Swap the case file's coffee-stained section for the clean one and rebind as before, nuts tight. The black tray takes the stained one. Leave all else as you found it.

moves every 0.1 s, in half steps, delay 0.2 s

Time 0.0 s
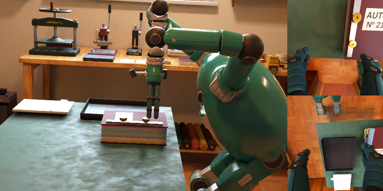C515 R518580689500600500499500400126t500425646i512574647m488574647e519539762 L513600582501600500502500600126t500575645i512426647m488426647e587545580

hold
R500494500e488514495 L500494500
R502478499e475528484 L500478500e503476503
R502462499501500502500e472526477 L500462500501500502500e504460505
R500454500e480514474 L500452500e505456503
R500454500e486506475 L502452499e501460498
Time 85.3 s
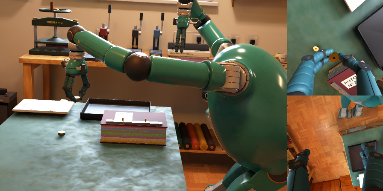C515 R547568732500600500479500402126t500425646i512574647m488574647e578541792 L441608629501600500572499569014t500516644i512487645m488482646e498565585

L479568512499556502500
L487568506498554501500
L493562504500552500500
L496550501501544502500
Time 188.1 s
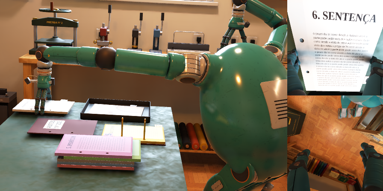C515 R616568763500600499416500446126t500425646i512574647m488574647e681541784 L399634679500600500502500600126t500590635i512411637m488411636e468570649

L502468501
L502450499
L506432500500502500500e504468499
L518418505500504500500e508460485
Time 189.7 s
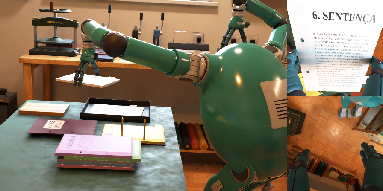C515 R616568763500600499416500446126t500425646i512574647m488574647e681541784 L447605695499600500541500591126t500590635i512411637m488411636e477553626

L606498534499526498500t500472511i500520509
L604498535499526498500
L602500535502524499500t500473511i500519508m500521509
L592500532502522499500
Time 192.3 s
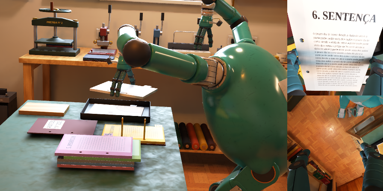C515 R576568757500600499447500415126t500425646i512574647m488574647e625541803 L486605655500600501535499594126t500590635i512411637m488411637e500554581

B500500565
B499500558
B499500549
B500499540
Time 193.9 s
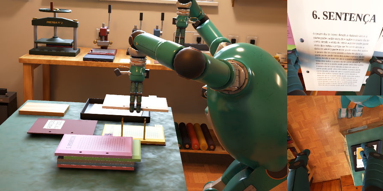C515 R547568739500600500479500402126t500425646i512574647m488574647e577541800 L498607613500600501501499600126t500590635i512411637m488411637e537554548

L497530505t500472512m500522510
L499522504
L499518502
L500516500
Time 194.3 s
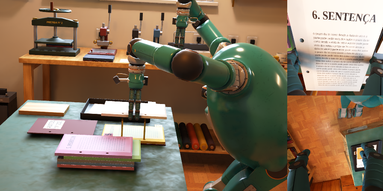C515 R547568739500600500479500402126t500425646i512574647m488574647e577541800 L497614614500600501502499600126t500590636i512411637m488411637e535555549

Lt500473511i500518508m500521509
L500502500t500474511m500520509
Lt500475511i500517508
hold
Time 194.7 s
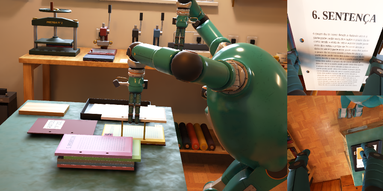C515 R547568739500600500479500402126t500425646i512574647m488574647e577541800 L497616614500600501502499600126t500590636i512411636m488411637e535556549

Li500518508
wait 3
L500500500
L500506500
L500514500
L500524500
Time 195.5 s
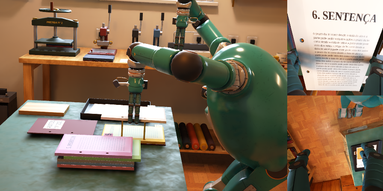C515 R547568739500600500479500402126t500425646i512574647m488574647e577541800 L497617614500600501502499600126t500590635i512411637m488411637e535556549

L502532499
L500536500
L500536500
L500538500
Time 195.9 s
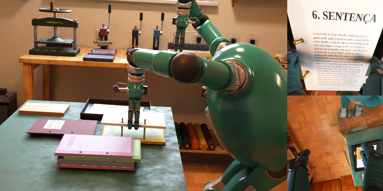C515 R547568739500600500479500402126t500425646i512574647m488574647e577541800 L497623614500600501502499600126t500590635i512411637m488411637e534557548

L500538500
L501534502
L501526502
L500514500
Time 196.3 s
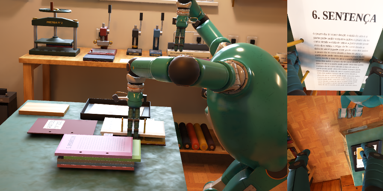C515 R547568739500600500479500402126t500425646i512574647m488574647e577541800 L497631614500600501501499600126t500590635i512411637m488411637e533560549

hold
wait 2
L500500500t500487506i500508504m500510505
L500502500t500499500i500500501m500500501
Lt500502499i500499499m500499499
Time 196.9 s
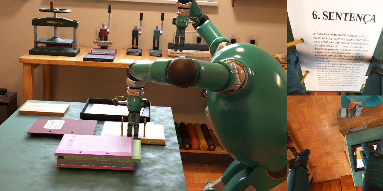C515 R547568739500600500479500402126t500425646i512574647m488574647e577541800 L497634614500600501501499600126t500590635i512411637m488411637e532561549

Lt500503498i500498498m500498498
Lt500503497i500497498m500497498
L501498502t500505495i500493496m500494496
L500488500i500494497
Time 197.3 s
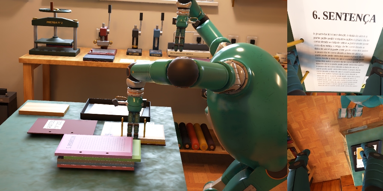C515 R547568739500600500479500402126t500425646i512574647m488574647e577541800 L497634614500600501502499600126t500593634i512409635m488409635e532561549

L500472500t500503498
L502450499
L502432499
L500418500
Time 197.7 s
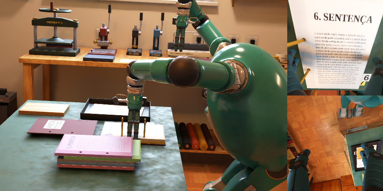C515 R547568739500600500479500402126t500425646i512574647m488574647e577541800 L497632615500600502502498600126t500598629i512402632m488405633e533560549

L499414496
L494420485499500498500
L487434468
L473462441
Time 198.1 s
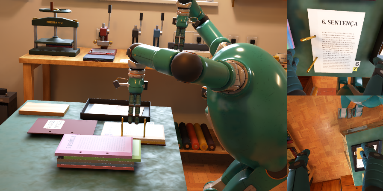C515 R547568739500600500479500402126t500425646i512574647m488574647e577541800 L497615614500600502501498600126t500598629i512402631m488405633e535556548

L459486416498498501500
L454500405
L453500403
L453500403
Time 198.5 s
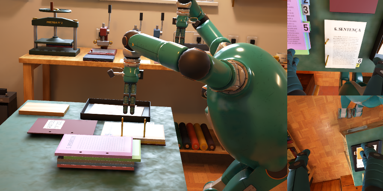C515 R547568739500600500479500402126t500425646i512574647m488574647e577541800 L492606603500600501501499600126t500598629i512402631m488405633e541554546

L453500403498498501500
L455500403
L456502404
L454508407
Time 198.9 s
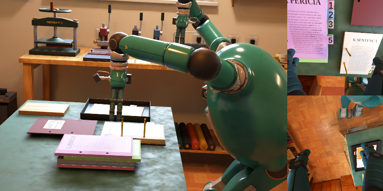C515 R547568739500600500479500402126t500425646i512574647m488574647e577541800 L482606582501600501500499600126t500598629i512402631m488405633e546553544

L457518415
L469540434
L479556456
L490552478
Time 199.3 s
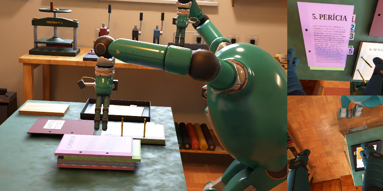C515 R547568739500600500479500402126t500425646i512574647m488574647e577541800 L472608562501600501500499600126t500598629i512402631m488405633e545555544

L496536493
L498518501
hold
hold
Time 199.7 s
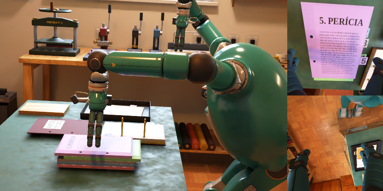C515 R547568739500600500479500402126t500425646i512574647m488574647e577541800 L470618555501600500500500600126t500598629i512402631m488405633e544556544

hold
hold
L501508502
L501518502498498501500
L498530501
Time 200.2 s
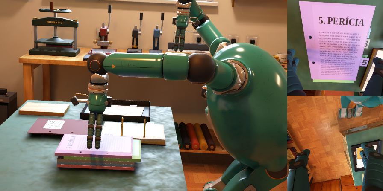C515 R547568739500600500479500402126t500425646i512574647m488574647e577541800 L469619555500600500500500600126t500598629i512402631m488405633e543556544

L498536501
L498532501
L500524500
hold
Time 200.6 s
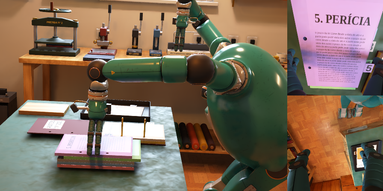C515 R547568739500600500479500402126t500425646i512574647m488574647e577541800 L469625556500600499499501600126t500598629i512402631m488405633e543557544

hold
hold
L500500500t500494505i500506503m500505504
L498502501500502500500
Li500506503m500505503
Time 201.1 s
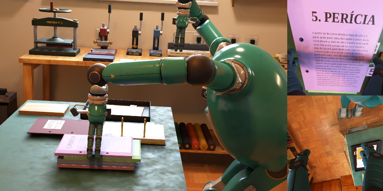C515 R547568739500600500479500402126t500425646i512574647m488574647e577541800 L469627556500600499499501600126t500598629i512402632m488405633e543558544

Lt500495504i500505504m500498498
Lt500494503i500504503m500501500
Lt500481509i500514507m500512506
Lt500469512i500526511m500523511
Lt500466513i500530512m500526512
Lt500465512i500531512m500526511
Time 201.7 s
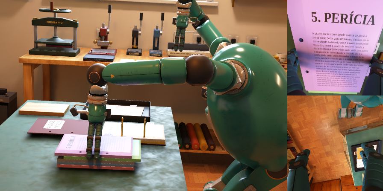C515 R547568739500600500479500402126t500425646i512574647m488574647e577541800 L469627556500600499500501600126t500589636i512409635m488409635e542558544

Lm500526511
hold
Lt500466512
hold
Lt500468512i500529512m500524511
L500502500t500470511i500528511m500523510
L500500500t500471511i500527511m500522510
L500498500t500473511i500526511m500521510
L500494500i500525511m500520510
L500490500t500474510m500520509
L500482500t500475510i500524510m500519509
L502472499t500476510i500523510m500518508
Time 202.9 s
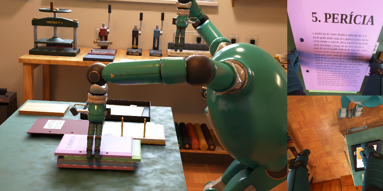C515 R547568739500600500479500402126t500425646i512574647m488574647e577541800 L469627556500600499500501600126t500589636i512410636m488410636e542558544

L502456499
L503440503t500475510
L509430518
L517430537
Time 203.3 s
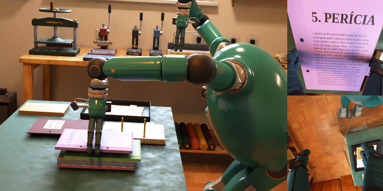C515 R547568739500600500479500402126t500425646i512574647m488574647e577541800 L469621556500600499500501600126t500589636i512410636m488410636e543557544

L527444559t500474510i500525510m500520509
L536464575
L543482583t500473511i500526510
L544494589t500471511m500521509
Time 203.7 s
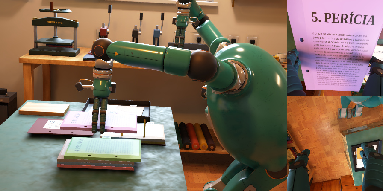C515 R547568739500600500479500402126t500425646i512574647m488574647e577541800 L473607563500600499500501600126t500589636i512410636m488410636e545554544

L543498592502502499500i500527511m500522510
L543500592
L543500592
L543500592m500521509
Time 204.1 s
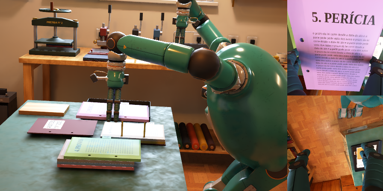C515 R547568739500600500479500402126t500425646i512574647m488574647e577541800 L482605582500600499500501600126t500589636i512411636m488411636e546553544

L542498590500502500500
L541500586e460506520
L536510575
L528520561
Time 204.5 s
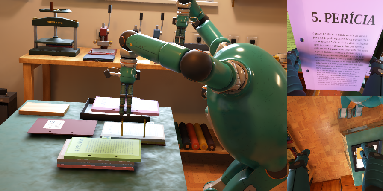C515 R547568739500600500479500402126t500425646i512574647m488574647e577541800 L491605602499600499501501600126t500589636i512411636m488411636e540555546

L516526535
L506524515
L502514501
L500504500
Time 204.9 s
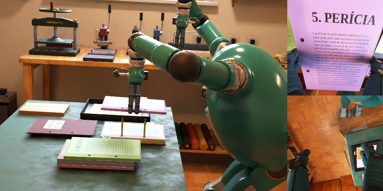C515 R547568739500600500479500402126t500425646i512574647m488574647e577541800 L497609615499600499501501600126t500589636i512411636m488411636e533557550

hold
hold
hold
L499506498
L499514496499500498500
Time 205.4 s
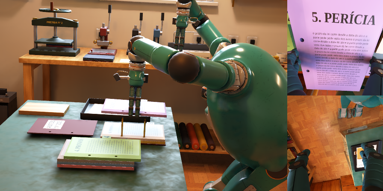C515 R547568739500600500479500402126t500425646i512574647m488574647e577541800 L497611615500600499501501600126t500589636i512411636m488411636e533557550

L501516498
L500516500
L500514500
L500512500
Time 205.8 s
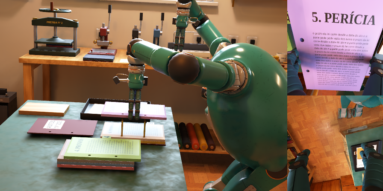C515 R547568739500600500479500402126t500425646i512574647m488574647e577541800 L497614615501600499501501600126t500589636i512411636m488411636e533558549

L500506500
hold
hold
hold
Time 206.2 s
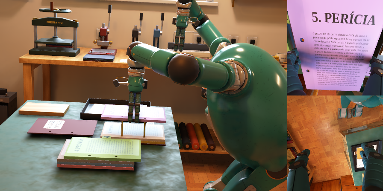C515 R547568739500600500479500402126t500425646i512574647m488574647e577541800 L497616615501600499501501600126t500589636i512411636m488411636e533559549

hold
L500500500
L500502500
L502506499
L502510499
L500518500
L500526500t500472511m500520509
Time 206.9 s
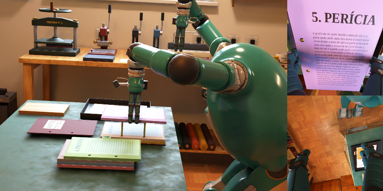C515 R547568739500600500479500402126t500425646i512574647m488574647e577541800 L498618615501600499502501600126t500589636i512411636m488411636e533559549

L500532500
L500534500
L498534501
L500532500
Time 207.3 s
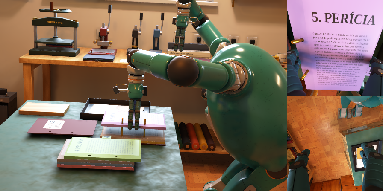C515 R547568739500600500479500402126t500425646i512574647m488574647e577541800 L498624615501600499502501600126t500589636i512411636m488411636e532560549

L500528500
L500522500
L501512502
hold
